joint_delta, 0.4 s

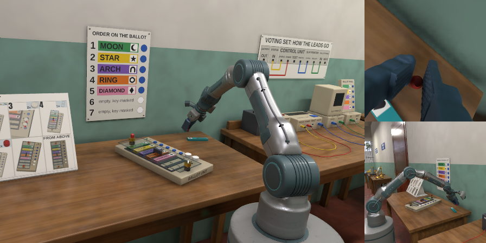R joints 7 46 75 27 28 120, 829 -44 51, 56 14 -82, 49 -85 18, 14. Torso joints 37. Base. Camera -601 685 551, 86 -42 -28, -41 -91 10

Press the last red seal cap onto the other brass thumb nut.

R500489504499504500486 B500500500
